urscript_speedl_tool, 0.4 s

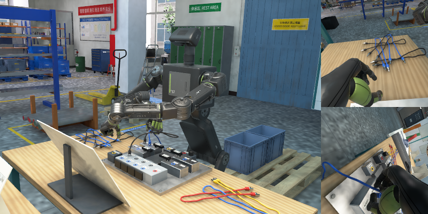R -29 512 1535, -17 94 -29, 84 -1 -54, 5, tips 17 33 107, 18 62 108, 6 44 74, -10 40 66, -22 39 59. L -221 493 1447, 25 87 42, 86 0 -51, 15, tips 15 -26 124, 15 -69 126, 6 -43 74, -10 -40 66, -22 -38 59. Base. Camera 612, 1 23 97, 100 -3 0

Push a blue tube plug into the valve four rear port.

speedl(in_tool([0.000, 0.000, 0.000, 0.00, 0.00, 0.00]), a=5) # right
rq_move(255) # right
set_thumb([0.000, 0.010, 0.000]) # right
set_index([0.003, -0.017, 0.001]) # right
set_middle([0.000, 0.000, 0.000]) # right
set_ring([0.000, 0.000, 0.000]) # right
set_little([0.000, 0.000, 0.000]) # right
speedl(in_tool([0.000, 0.000, 0.000, 0.00, 0.00, 0.00]), a=5) # left
rq_move(215) # left
set_thumb([0.000, 0.000, 0.000]) # left
set_index([0.000, 0.000, 0.000]) # left
set_middle([0.000, 0.000, 0.000]) # left
set_ring([0.000, 0.000, 0.000]) # left
set_little([0.000, 0.000, 0.000]) # left
set_base([0.000, 0.000, 0.000])
